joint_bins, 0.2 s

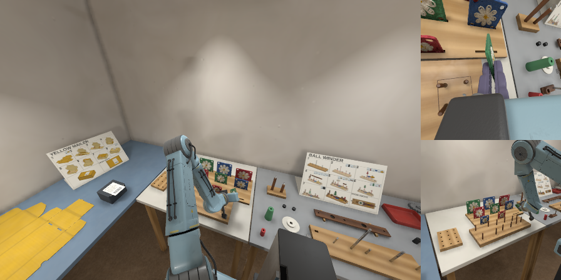R joints 54 58 -31 138 39 -67 14, 45 -473 112, -34 -79 -50, -85 3 53, 6. Torso joints 584. Base. Camera -29 100 817, 30 -82 -50, -94 -34 0

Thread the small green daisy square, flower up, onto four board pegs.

107 159 117 139 162 65 137 0 127 128 128 128
